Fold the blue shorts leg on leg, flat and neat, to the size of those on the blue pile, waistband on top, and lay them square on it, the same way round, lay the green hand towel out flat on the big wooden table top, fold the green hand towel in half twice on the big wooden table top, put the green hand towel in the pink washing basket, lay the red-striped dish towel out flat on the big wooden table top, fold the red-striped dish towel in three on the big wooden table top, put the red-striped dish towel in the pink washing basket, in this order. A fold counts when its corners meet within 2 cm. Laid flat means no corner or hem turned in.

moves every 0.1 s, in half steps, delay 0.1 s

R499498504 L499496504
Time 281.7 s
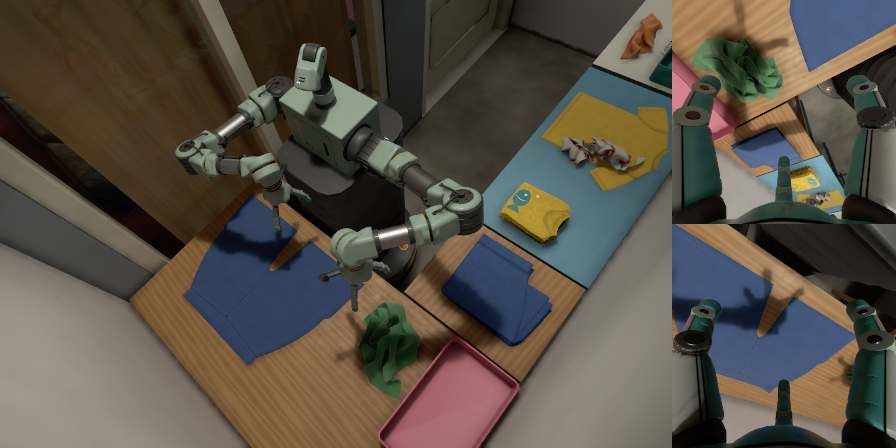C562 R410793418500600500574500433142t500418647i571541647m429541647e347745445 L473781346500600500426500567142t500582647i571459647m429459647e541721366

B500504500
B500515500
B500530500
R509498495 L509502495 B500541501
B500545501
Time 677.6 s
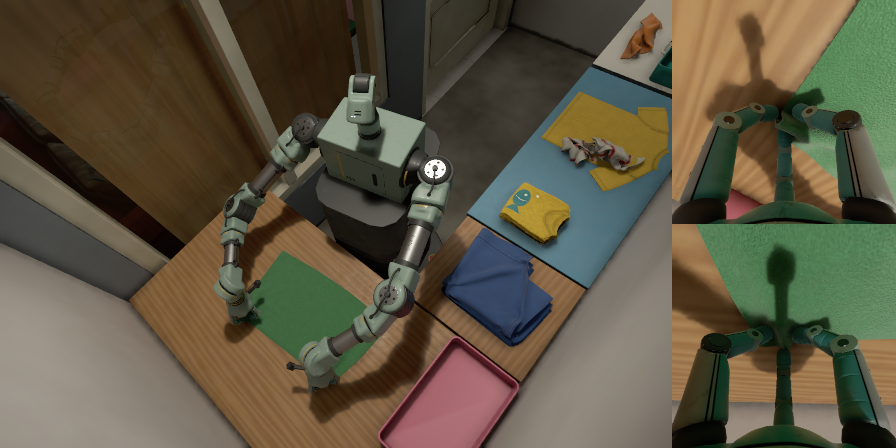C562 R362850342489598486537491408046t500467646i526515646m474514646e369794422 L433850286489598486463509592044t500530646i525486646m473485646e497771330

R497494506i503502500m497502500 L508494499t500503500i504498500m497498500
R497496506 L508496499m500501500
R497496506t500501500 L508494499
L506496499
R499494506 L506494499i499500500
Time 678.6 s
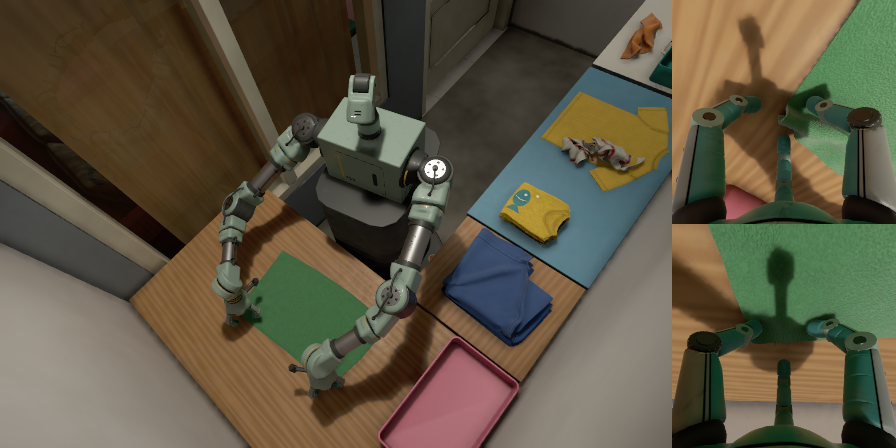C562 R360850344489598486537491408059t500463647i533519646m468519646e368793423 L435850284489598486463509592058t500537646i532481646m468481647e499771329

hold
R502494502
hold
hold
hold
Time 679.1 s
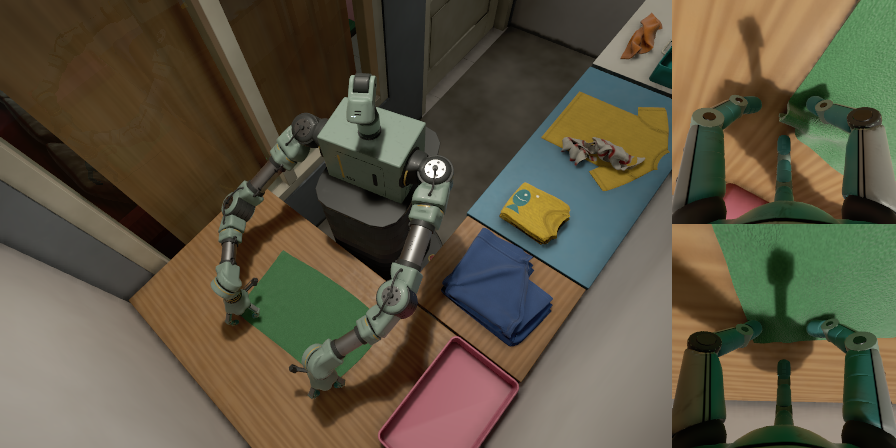C562 R360849344489598486537491408059t500463647i533519646m468519646e368793423 L435849284489598486463509592058t500537646i532481646m468481647e499770329

hold
hold
hold
L506496503
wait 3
R501490504500504500500 L503490505500502498500
R501480504500510498500 L506480503
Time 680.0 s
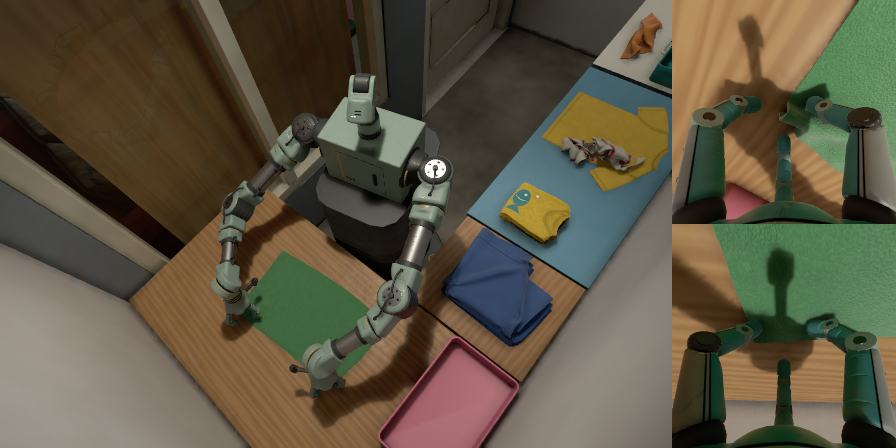C562 R360849344489598486537491407059t500463647i533519646m468519646e368793423 L435849284489598486463509592058t500537646i532481646m468481647e499770329

R501466508502518498500 L510466504499506494500
R502456511503524496500 L513456504499506494500
R504452513505532497500 L515454505499510492500
R505456517505536497500 L519458505502510490500
R507468517502540498500 L519468507502514490500
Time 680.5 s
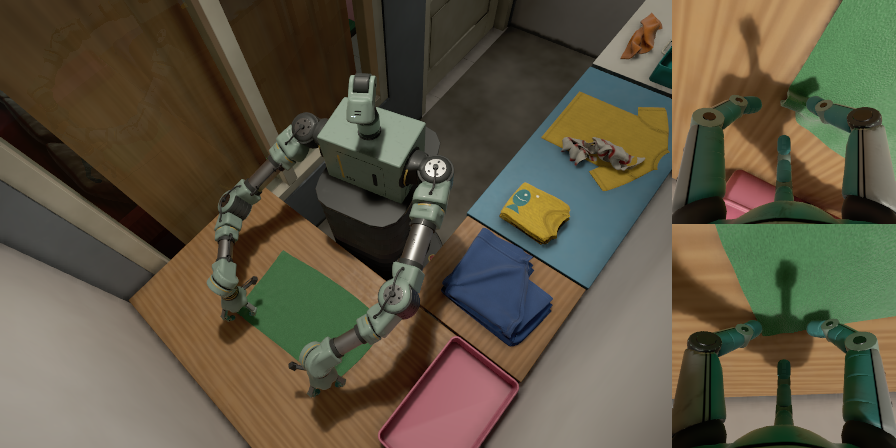C562 R360841346489599490518493402059t500463647i532519646m468519646e366788423 L438841284493599486469511594058t500537646i532481646m468482647e501764328

R507480521502540498500 L521480510502514490500
R507486521500540498500 L522488512501516492500
R506488523500540500500 L524490512501516492500
R508490526500540500500 L524490514503516494500
R510490526500542500500 L526490515503516494500
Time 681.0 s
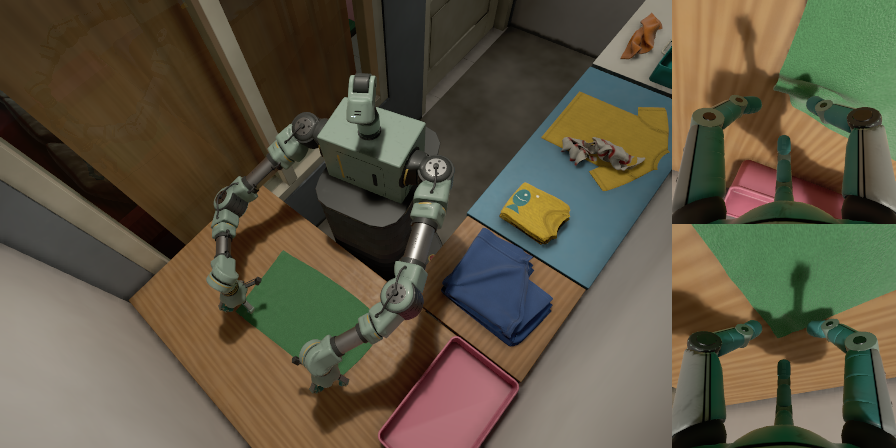C562 R361839351487599494488493401059t500463647i532519646m468519646e363786425 L442839286498599488481511597058t500537646i532481646m468482647e503761327

R509490528500542500500 L528490517501516494500
R509490528500540500500 L527492519501516492500
R511492530500540500500 L529492519501516492500
R511492530500540500500 L529492521503516492500
R510492534500540500500 L529492521501516494500
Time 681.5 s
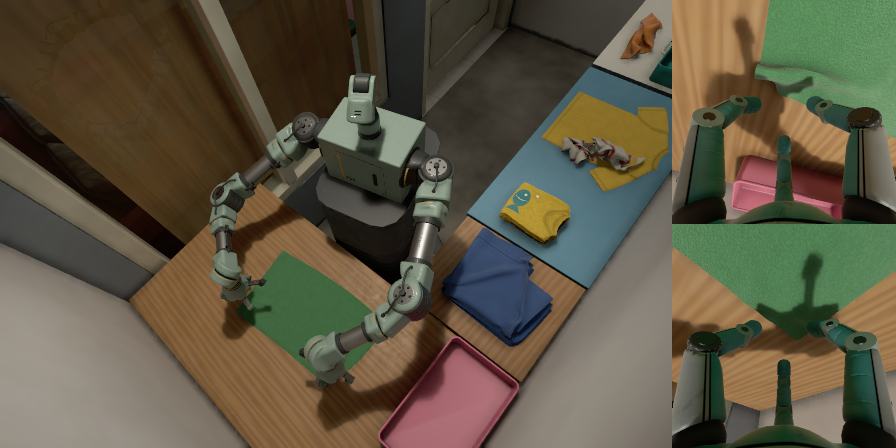C562 R362837357486599498458493410059t500463647i532519646m468519646e361783428 L448837290502599489494511599058t500537646i532481646m468482647e508758325

R512494535500540500500 L531494523501514494500
R514494537500540500500 L532494526501514494500
R514494537502542500500 L534494526503516492500
R516494537500540498500 L534494526503516492500
R516494539500540498500 L534496528501516492500
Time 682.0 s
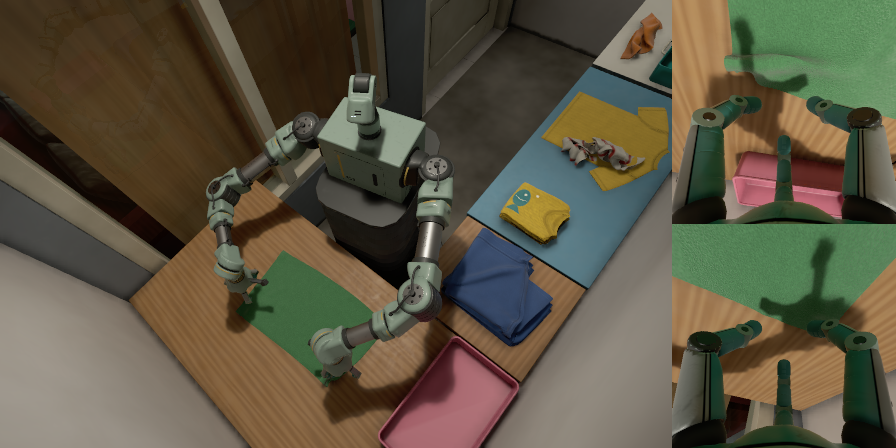C562 R365836365486599503432493427059t500463647i532519646m468519646e358780432 L454836295505599490506509599058t500537646i532481646m468482647e514754324

R517496541500540500500 L535496530501516494500
R517496541500540500500e491494517 L537496533501516494500
R518496539500538500500e494498513 L535496530503514494500
R516496537500534500500e493496515 L532498528501512494500
R513496531502526500500 L525498522501510494500
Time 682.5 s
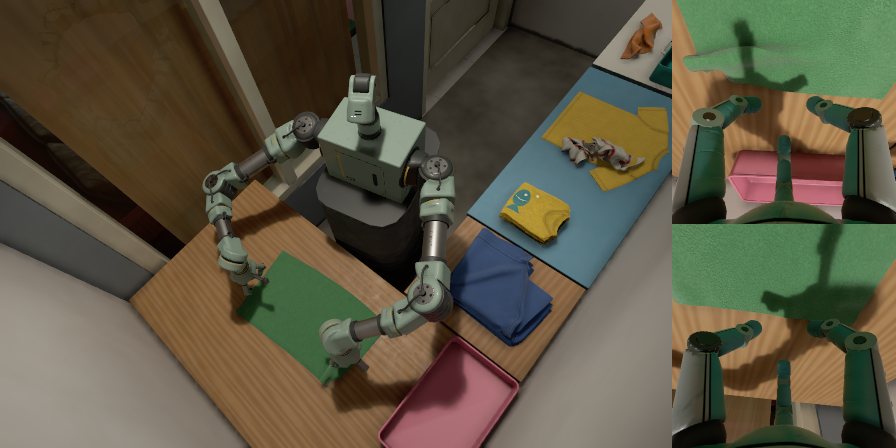C562 R368836373488599506415493447059t500463647i532519646m468519646e356778436 L461836301509599490516508598058t500537646i532481646m468482647e520752323

R509496522502518500500 L519498517501508496500
R506498513500510500500 L512498512
hold
hold
hold
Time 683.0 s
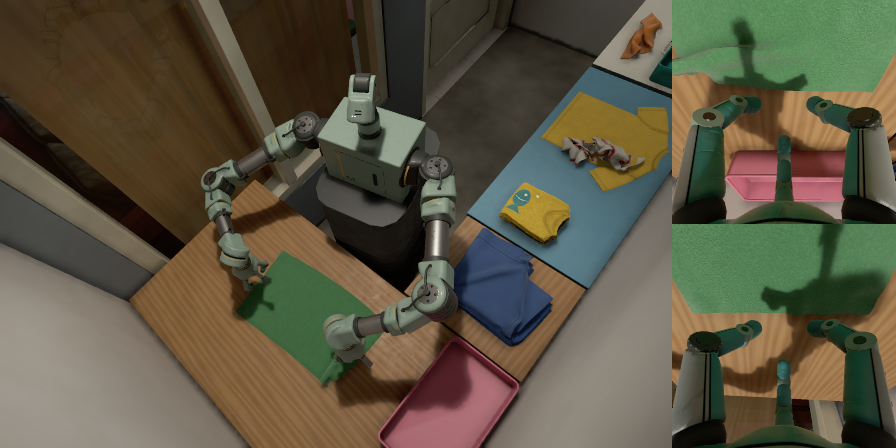C562 R369836376488599508410493457059t500463647i532519646m468519646e354777439 L464836303510599490521507598058t500537646i532481646m468482647e522751322

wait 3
L500496500
hold
hold
L502498500
hold
hold
R504504503 L504504503
R504512503 L503512505
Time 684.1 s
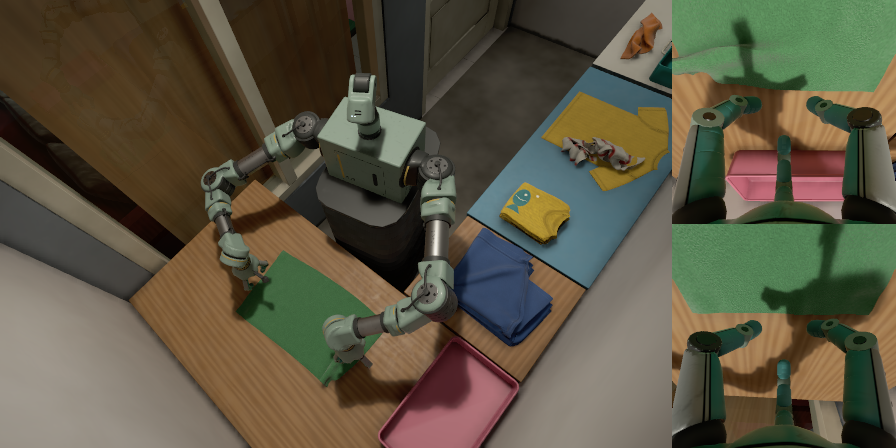C562 R369836376488599508410493457059t500463647i532519646m468519646e354777439 L464836303510599490521507598058t500537646i532481646m468482647e522751322

R504522503500502498500 L503524505
R504530503 L503532505500498500500
R504534503500502500500 L503538505
R505538505500502500500 L505538505
R505536505 L505536505
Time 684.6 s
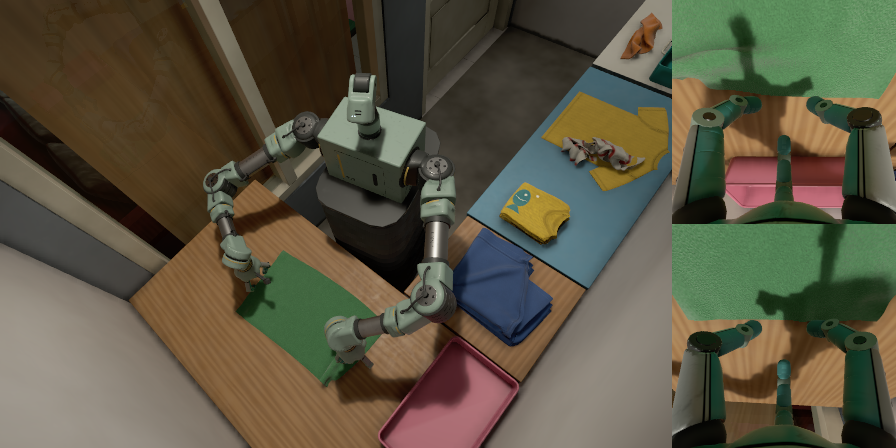C562 R370843376489599508410493457059t500463647i532519646m468519646e355781439 L464843304511599491520507598058t500537646i532481646m468482647e521756322

R505536505500502500500 L505536505500498500500
R506530503 L503530505
R504522503 L503524505
R504512503 L502512502
hold
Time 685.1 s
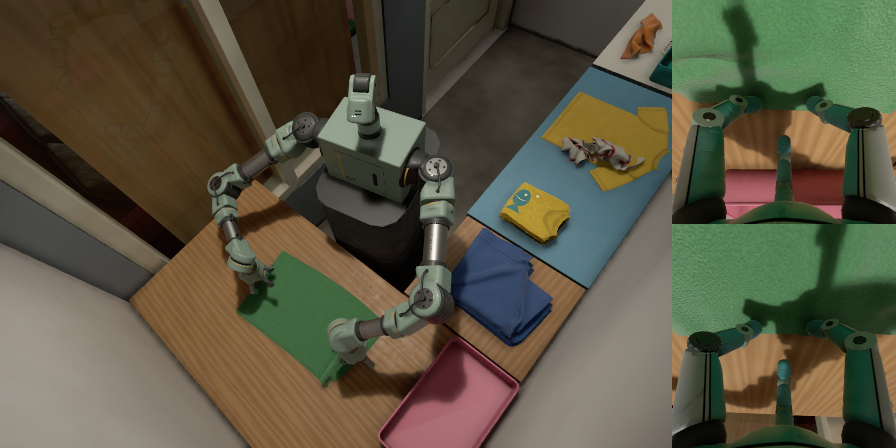C562 R371850377489599509409494458059t500463647i532519646m468519646e357785440 L465850304511599491519507598058t500537646i532481646m468482647e520760323

hold
hold
hold
R500500502 L504502503
R500504502 L504504501
R500506502 L504506501
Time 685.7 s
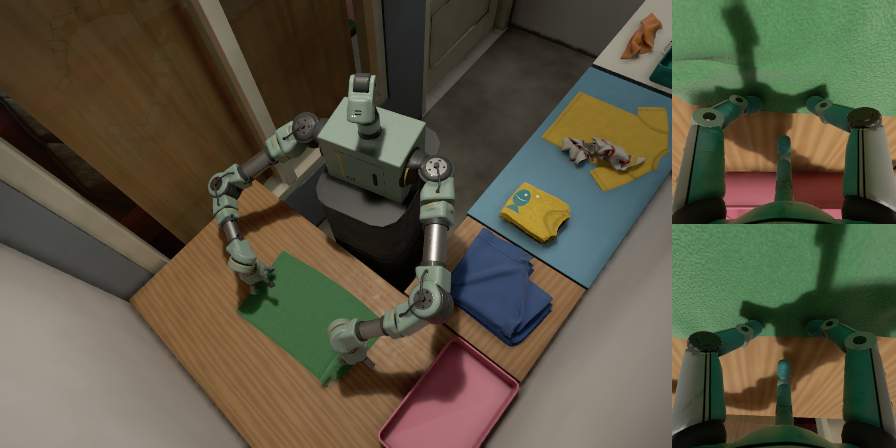C562 R370851377489599508409494458059t500463647i532519646m468519646e357786440 L465851304511599491519507598058t500537646i532481646m468482647e520760323

R502506502 L504506501
R502506502 L504508501
Ri499499501 L504506501
hold
hold
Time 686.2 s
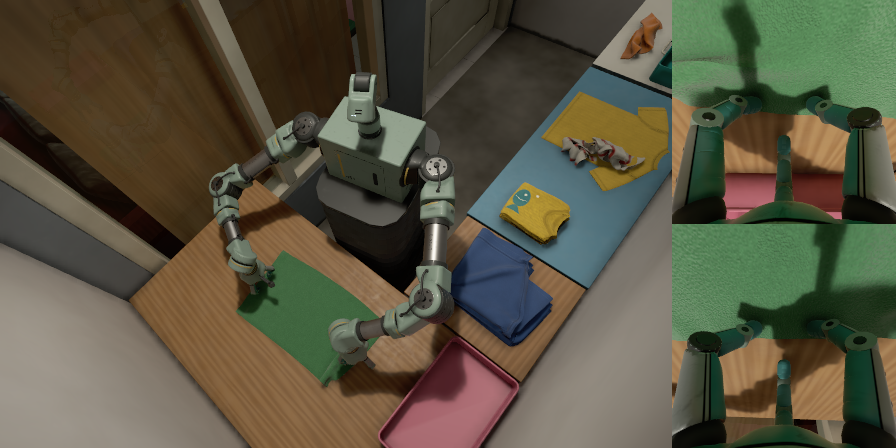C562 R370851377489599508409494459058t500463647i532519646m468519646e357786440 L465851304510599491519507598058t500537646i532481646m468482647e520761323

Rt500505500i496497500m504498500 Lt500496501i497502501m504502500
R502506502 L502506502
R504506501t500505500i496497500 L501506504t500495500m504502500
Rt500505500i496497500m504498500 L499506504t500494500i496503500m504502500
R506506499t500505500m504498500 L499508504t500494500i496503500m504502500
Rt500504500i497497500 L499506506t500495500m504503500
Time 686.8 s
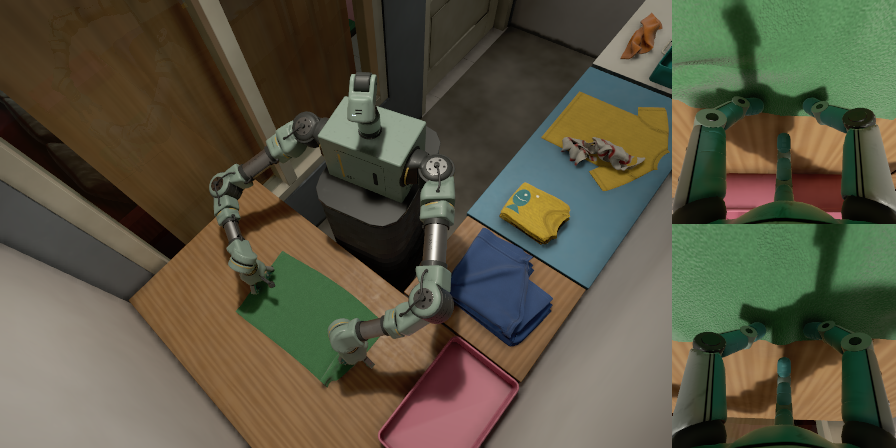C562 R371852377489599508409494459047t500470646i527517646m472516646e357786439 L464851304510599491519507598048t500531647i528482646m473484647e520761323

R506506499t500504500i497497500m503498500 L501506506t500495500i497503500m504503500
Rt500504500m503498500 L501508506t500495500i497503500m504503500
R506506501i498497501m503498501 L499506504t500495500i497504500m504502500
R504506501t500503501i498497501m503498501 L499506506t500495500m505502500
R506506499t500503501i498497501m504498500 L499506506t500495500i498503501m505502500
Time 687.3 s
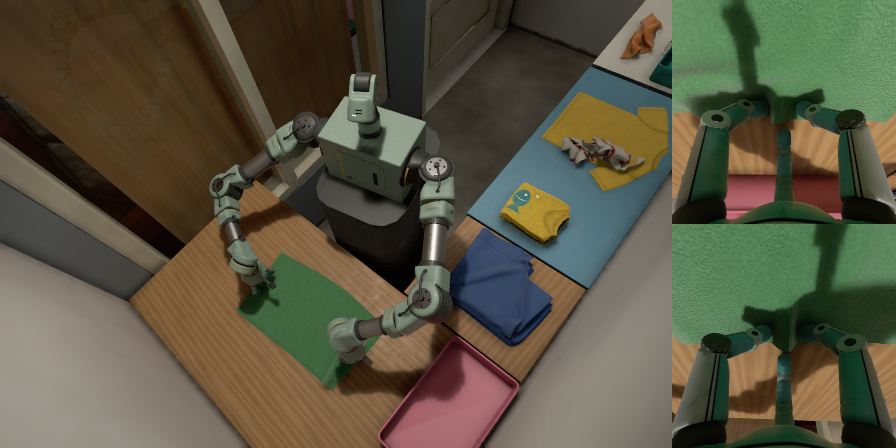C562 R372852376489599508409494459036t500476646i522515646m477514647e357787439 L464852305510599491519507598034t500523646i522485646m478488647e519761323

Rt500503501i498497501m505497500 L499506506t500496500i498503501m504502500
R506506501t500504500i498496500m505497499 L499506504t500496500i498503501m504503500
R504506501t500504501i498496501m505497500 L499508504t500496501i498503501m504503500
R504506499t500504501i498496501m505497500 L499508506t500496501i498503501m504503500
R504506499t500504500i498497500 Lt500496501i498503501m505503500
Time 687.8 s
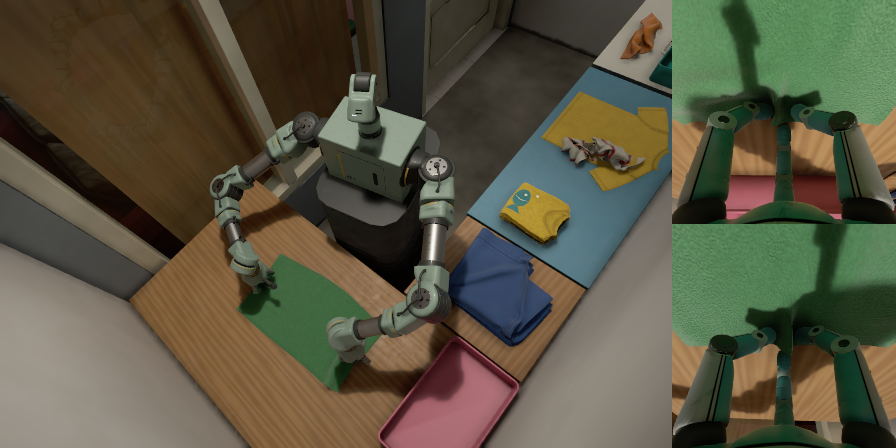C562 R373852376489599508409494458023t500482646i517512646m483510647e358787438 L463852306510599491519507598021t500516646i518488646m484491647e518761323

Rt500505500i497497500m505497500 L499506504t500495500i498504501m505502500
Rt500505500i497497500m505497500 Lt500495500i498504501m505503500
R502506502m505497500 L502508502t500495500i497505500m505503500
Rt500504501i498497501m505497500 Lt500499500i497505500m505503500
Rt500504500i498497500m506497499 L504506503i501503499m506503499
